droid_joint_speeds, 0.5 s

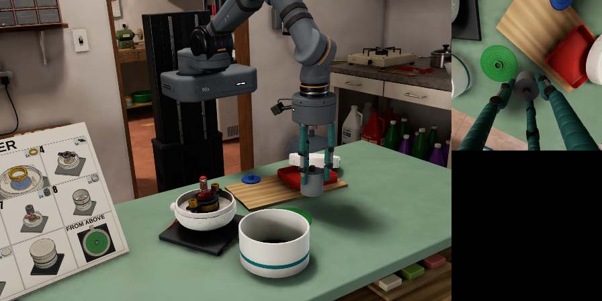R joints 7 -14 49 91 -13 47 -83, 627 28 88, -1 -1 -100, -98 21 1, 53. Torso joints 863. Camera 1381 -588 499, -84 43 -33, 47 88 -6

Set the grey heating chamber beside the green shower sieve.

[-0.04, -0.01, 0.20, -0.06, 0.05, -0.17, 0.09, 0.66, 0.000]
